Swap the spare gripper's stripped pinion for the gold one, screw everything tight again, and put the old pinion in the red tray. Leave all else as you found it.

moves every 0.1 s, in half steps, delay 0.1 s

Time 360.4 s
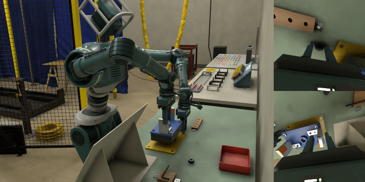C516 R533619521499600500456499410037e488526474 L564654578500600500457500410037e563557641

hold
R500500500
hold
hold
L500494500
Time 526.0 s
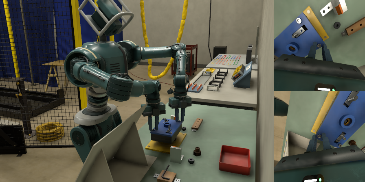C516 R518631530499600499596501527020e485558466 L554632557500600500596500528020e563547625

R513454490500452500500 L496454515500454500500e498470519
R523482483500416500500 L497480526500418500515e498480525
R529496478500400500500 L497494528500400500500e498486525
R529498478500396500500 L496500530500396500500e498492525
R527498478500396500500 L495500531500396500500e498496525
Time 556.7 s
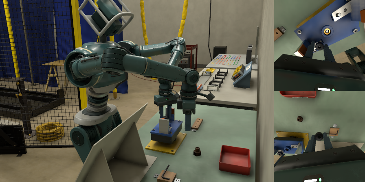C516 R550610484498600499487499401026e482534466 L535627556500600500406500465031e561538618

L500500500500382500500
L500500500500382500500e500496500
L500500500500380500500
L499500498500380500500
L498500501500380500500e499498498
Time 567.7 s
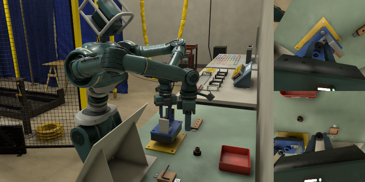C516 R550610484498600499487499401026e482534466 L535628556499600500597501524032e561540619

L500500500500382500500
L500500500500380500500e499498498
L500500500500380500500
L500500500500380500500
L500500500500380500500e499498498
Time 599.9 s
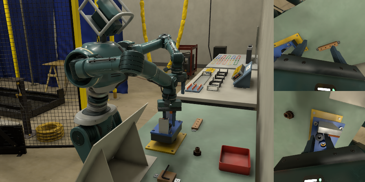C516 R537627531499600499401499489032e497539479 L557609603500600500587500550080e547535675

R500502500501380502500
R500502500501380502500e499504498
R500500500500382500500
R500500500500382500500
R500500500500380500500
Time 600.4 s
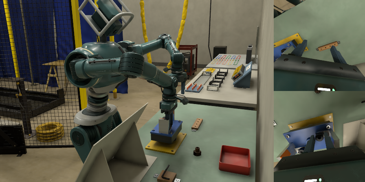C516 R537627531499600499467499406032e496540478 L557609603500600500587500550080e547535675

R502500499500380500500
R500502500500408500468e500498500
R500502500500456500500
hold
hold
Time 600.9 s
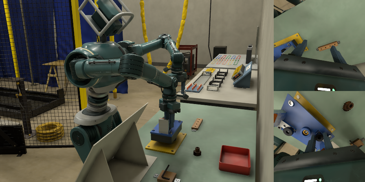C516 R537627531499600499551500414026e496541477 L557609603500600500587500550080e547535675

R500500500500528500500
R500500500500574500500
R500500500500608500500
R500500500500618500500
R500500500500620500500e502492504
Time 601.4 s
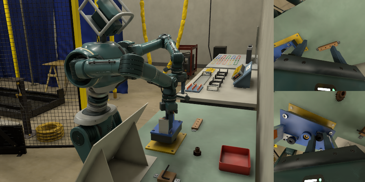C516 R537627531499600499506499400025e496541477 L557609603500600500587500550080e547535675

R498500501500620500500
R498500501500618500500
R501500502500618500500e502492504
R501500502500620500500
R501500502500620500500
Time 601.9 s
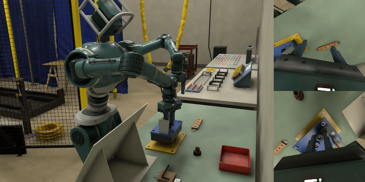C516 R537627531499600499413499451025e496540478 L557609603500600500587500550080e547535675

R500500500500620500500e503490505
R501500502500618500500
R501500502500618500500
R501500502500620500500
R501500502500620500500e504488509
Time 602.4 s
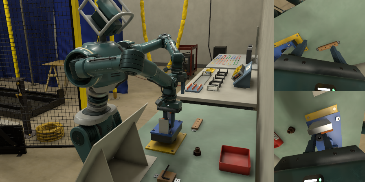C516 R537627531499600499418499557025e497538479 L557609603500600500587500550080e548535675

R501500502500620500500
R501500502500620500500
R500500500499618498500
R502500499498618501500e502482510
R502500499498620501500
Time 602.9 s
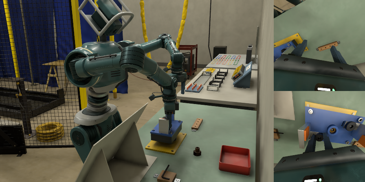C516 R537627531499600499516501599025e497535481 L557609603500600500587500550080e548535675

R500500500498620501500
R500500500498618501500
R500502500498620501500
R500502500498620501500
R499502498498592501500e504482514
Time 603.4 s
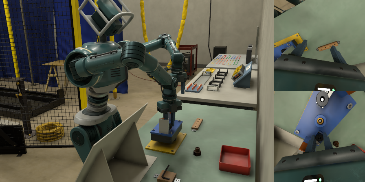C516 R537627531499600500596501528025e498531483 L557609603500600500587500550080e547535675

R497500499498544501500
R497500499498512501500
hold
hold
R500500500500500500510
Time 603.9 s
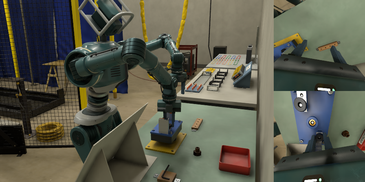C516 R537627531499600499599501486025e499528485 L557609603500600500587500550080e548535675

R500500500500500500506
hold
hold
R500500500500472500500
R499500498500424500500
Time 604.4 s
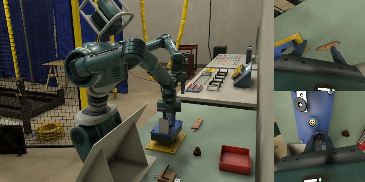C516 R537627531499600499599501485031e499529485 L557609603500600500587500550080e548535675

R499500498500392500500
R500500500500382500500
R502500499500382500500
R502500499500382500500
R500500500500380500500e497508493
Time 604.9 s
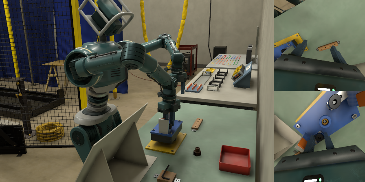C516 R537627531499600499571501571031e498533482 L557609603500600500587500550080e548535675

R500500500500380500500
R500500500500382500500
R500500500500382500500
R500500500500380500500
R500500500500380500500e498506496
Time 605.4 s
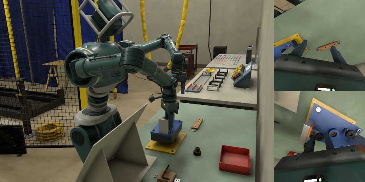C516 R537627531499600499467500595031e497536480 L557609603500600500587500550080e547535675

R500500500501380502500
R500500500500380500500
R500500500500382500500
R500500500500382500500e499504498
R501500502500382500500
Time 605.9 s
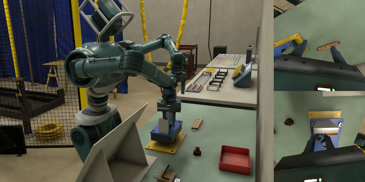C516 R537627531499600499401499511031e497539478 L557609603500600500587500550080e547535675

R500500500500380500500
R500500500501380502500
R500500500500382500500e499504498
R500500500500382500500
R500500500500380500500
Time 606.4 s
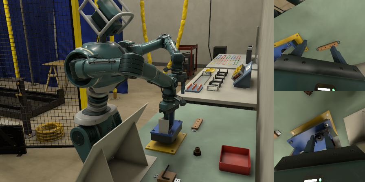C516 R537627531499600499447499415031e496541478 L557609603500600500587500550080e547535675

R502500499500380500500
R500500500500380500500e500502500
R500500500500408500469
R500500500500456500500
hold
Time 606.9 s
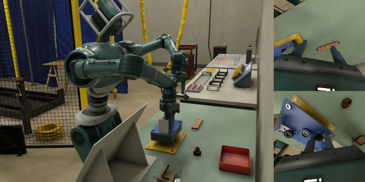C516 R537627531499600499547500412026e496542477 L557609603500600500587500550080e547535675

hold
R499500498500526500500
R499500498500574500500
R500500500500608500500
R500500500500618500500e502490504
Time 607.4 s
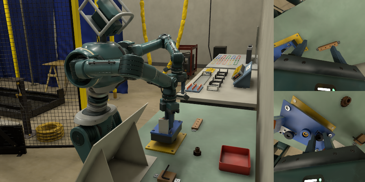C516 R537627531499600499528500404025e496542477 L557609603500600500587500550080e547535675

R500500500500620500500
R500500500500620500500
R500500500500620500500e502494504
R500500500500618500500
R501500502500618500500
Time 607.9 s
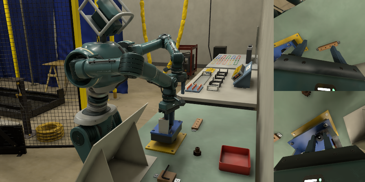C516 R537627531499600499426499433025e496540478 L557609603500600500587500550080e547535675

R501500502500620500500e503490505
R501500502500620500500
R500500500500620500500
R500500500500618500500
R500500500499618498500e503488507
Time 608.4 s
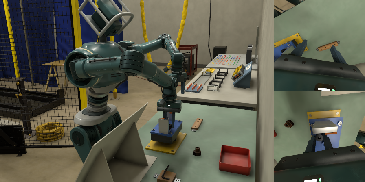C516 R537627531499600499408499538025e497538479 L557609603500600500587500550080e547535675

R500500500499620498500
R502500499500620500500
R502500499500620500500e504490509
R500502500497620499500
R500502500497618499500
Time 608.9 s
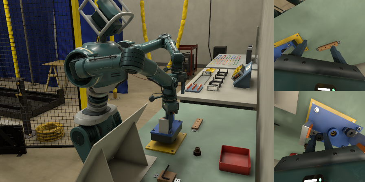C516 R537627531499600500494500600025e497536480 L557609603500600500587500550080e548535675

R500502500500618500500e502484510
R500502500500620500500
R499502498498620501500
R499502498498620501500
R499502498498620501500
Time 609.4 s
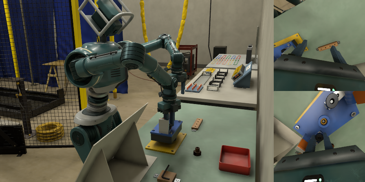C516 R537628531499600500587501548025e498532483 L557609603500600500587500550080e547535675

R499502498498592501500
R499502498498544501500
hold
hold
R497502499500500500510
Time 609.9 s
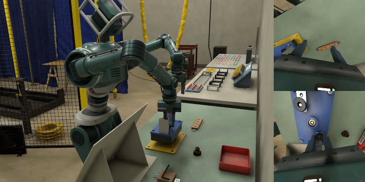C516 R537628531499600499599501486025e498530484 L557609603500600500587500550080e547535675

R497502499500500500506
hold
hold
R503498501500490500500
R503498501501450502500
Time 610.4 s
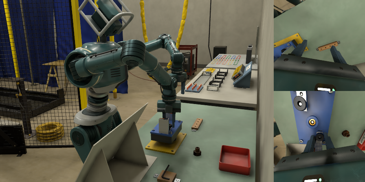C516 R537628531499600499599501486031e498530484 L557609603500600500587500550080e547535675

R502500499501406502500e499508494
R499500498500384500500
R500500500500382500500
R500500500500380500500
R500500500500380500500
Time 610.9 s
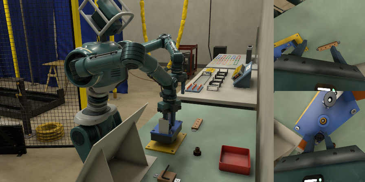C516 R537628531499600499578502562031e498533482 L557609603500600500587500550080e547535675

R500500500502382499500
R500500500500382500500e497508495
R500500500500380500500
R501500502500380500500
R500500500500382500500
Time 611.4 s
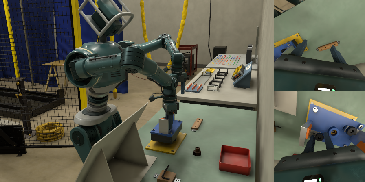C516 R537628531499600499478501597031e497536480 L557609603500600500587500550080e547535675

R500500500500382500500e497506495
R500500500501380502500
R500500500501380502500
R502500499500380500500e498506496
R500500500502382499500
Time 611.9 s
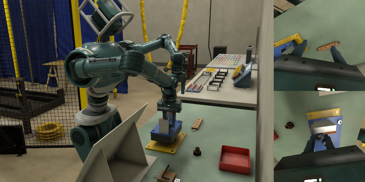C516 R537628531499600499402499522031e497539479 L557609603500600500587500550080e547535675

R498500501500382500500
R500502500500380500500e499504498
R502500499500380500500
R500500500500382500500
R500500500500382500500
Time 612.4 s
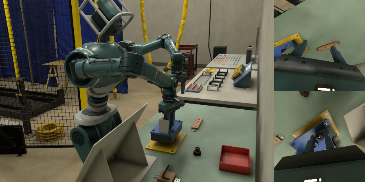C516 R537628531499600499438499422031e496541478 L557609603500600500587500550080e547535675

R500500500500380500500e499502498
R500500500500380500500
R500500500500388500469
R500500500498430501500
R499500498498476501500
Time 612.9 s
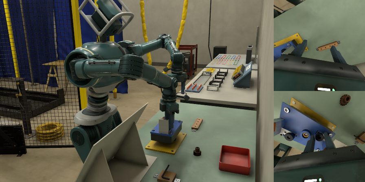C516 R537628531499600500542500409031e496542477 L557609603500600500587500550080e547535675

R500500500
R500500500500510500500
R500500500500550500500
R500500500500594500500e502492504
R500500500500616500500
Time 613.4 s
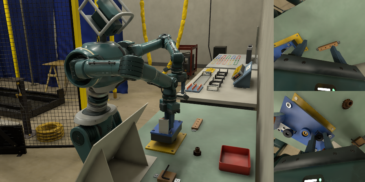C516 R537628531499600499545500411026e496542477 L557609603500600500587500550080e547535675

R500500500500618500500
R500500500500618500500
R500500500500620500500e503490505
R500500500500620500500
R500500500500620500500
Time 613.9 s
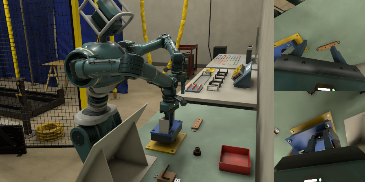C516 R537628531499600500434499425026e496541478 L557609603500600500587500550080e547535675

R500500500498620501500
R500500500498618501500e503488505
R500500500500618500500
R500500500500620500500
R500500500500620500500
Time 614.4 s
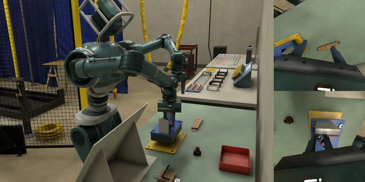C516 R537628531499600500404499527026e497539479 L557609603500600500587500550080e547535675

R500500500500620500500e503488507
R500500500498620501500
R500500500500620500500
R500500500500618500500
R500500500498618501500e505490511
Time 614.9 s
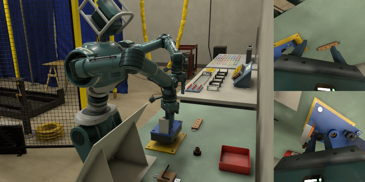C516 R537628531499600500483500599026e497536480 L557609603500600500587500550080e548535675

R500502500498620501500
R500502500499620498500
R500502500500620500500e502482510
R500502500500622500500
R500502500500624500500
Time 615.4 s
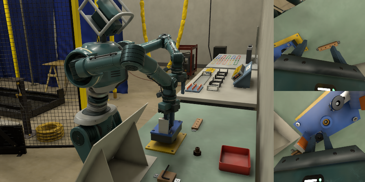C516 R537628531499600499580501560026e498533482 L557609603500600500587500550080e547535675

R501500502500614500500
R500500500500572500500
R502500499500530500500
hold
hold
